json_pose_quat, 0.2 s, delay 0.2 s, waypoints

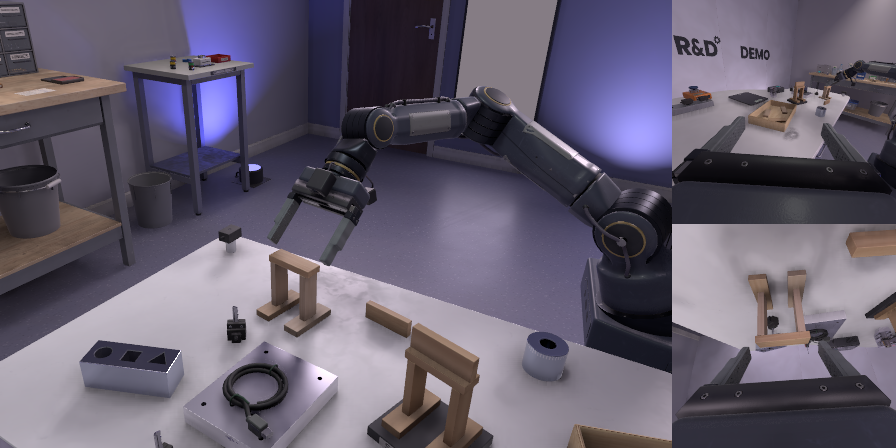R 404 -700 122, 71 -21 -67, 29 96 1, 97. L 386 174 185, 45 -89 -7, -89 -45 0, 110. Base. Camera 1036 -404 493, -84 -32 -43, -37 93 3
{"right": {"position": [0.404, -0.700, 0.122], "rotation": [0.402, 0.136, 0.904, -0.056], "gripper": 0.097}, "left": {"position": [0.386, 0.174, 0.185], "rotation": [0.358, 0.623, -0.385, 0.580], "gripper": 0.110}, "base": [0.000, 0.000, 0.000]}

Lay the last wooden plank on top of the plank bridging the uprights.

{"right": {"position": [0.386, -0.632, 0.104], "rotation": [0.377, 0.251, 0.891, -0.018], "gripper": 0.104}, "left": {"rotation": [0.358, 0.622, -0.384, 0.580]}, "base": [0.000, 0.001, 0.000]}
